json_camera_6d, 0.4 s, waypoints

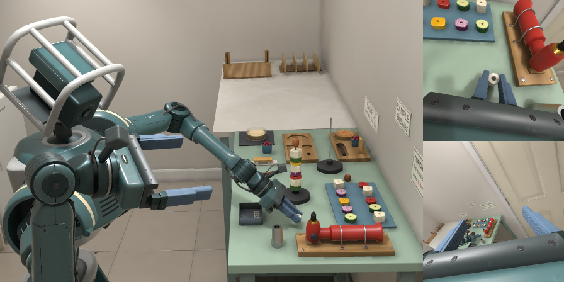R -36 39 828, 88 -6 46, 39 62 -67, 110. L 257 226 1614, 76 65 2, -30 38 -88, 19. Base. Camera 1754, -6 -92 -38
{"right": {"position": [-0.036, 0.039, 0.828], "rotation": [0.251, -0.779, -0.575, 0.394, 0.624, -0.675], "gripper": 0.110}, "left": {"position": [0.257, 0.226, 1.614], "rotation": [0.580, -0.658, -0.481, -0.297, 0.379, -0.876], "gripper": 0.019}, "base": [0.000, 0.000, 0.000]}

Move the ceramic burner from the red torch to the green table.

{"right": {"position": [-0.036, 0.039, 0.828], "rotation": [0.251, -0.779, -0.575, 0.393, 0.625, -0.674], "gripper": 0.110}, "left": {"position": [0.257, 0.233, 1.619], "rotation": [0.577, -0.658, -0.484, -0.296, 0.384, -0.874], "gripper": 0.014}, "base": [0.000, 0.000, 0.000]}
